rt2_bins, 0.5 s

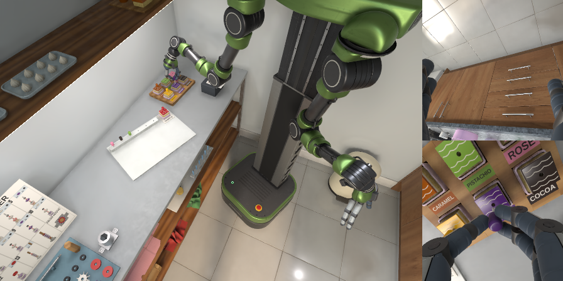R 159 -720 119, -4 -3 -100, -98 18 3, 6, tips 0 -12 146, 12 11 147, -12 11 147. L 174 520 214, 21 37 -90, -97 16 -16, 126, tips 0 75 145, 12 -74 147, -12 -74 147. Base. Camera 773 397 1119, -37 -46 -81, -75 66 -3

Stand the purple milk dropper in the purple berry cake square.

0 128 128 119 128 130 128 255 128 128 128 128 128 128 128 128 128 128 128 128 128 128 128 0 128 128 128 128 128 128 128 128 128 128 128 128
